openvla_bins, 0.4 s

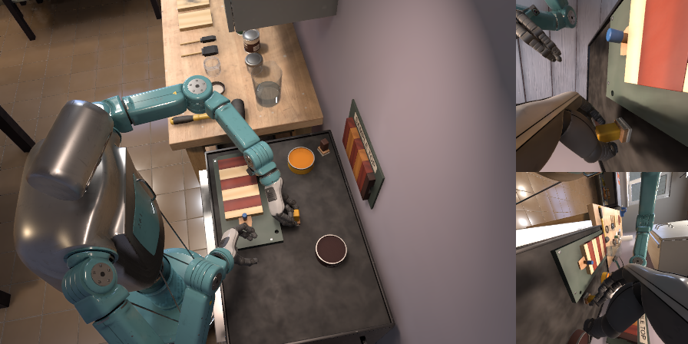R -16 208 1084, 68 29 67, -16 -84 52, 52, tips 15 13 124, 21 80 125, 4 81 125. L 112 132 1226, 69 44 57, 13 -85 51, 22, tips 15 -21 124, 15 -73 125, 7 -43 74. Base. Camera 2126, -7 -52 -85

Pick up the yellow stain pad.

128 128 128 128 128 128 139 128 128 128 128 128 128 128 128 128 128 129 130 128 128 128 0 129 118 126 129 139 126 128 127 126 128 128 128
